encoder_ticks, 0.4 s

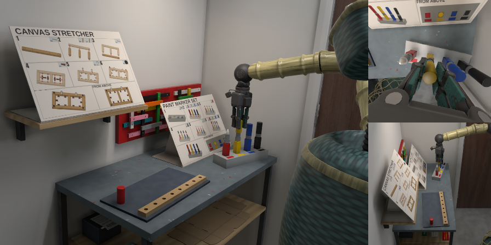R joints 146 45 24 88 -53 -77 25, 768 -486 986, 0 -1 -100, -17 -99 1, 24. Torso joints 467. Base. Camera -167 715 1368, 71 -65 -25, -66 -75 5
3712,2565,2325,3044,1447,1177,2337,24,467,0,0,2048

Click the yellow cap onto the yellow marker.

3714,2562,2325,3039,1453,1169,2332,13,466,0,0,2048
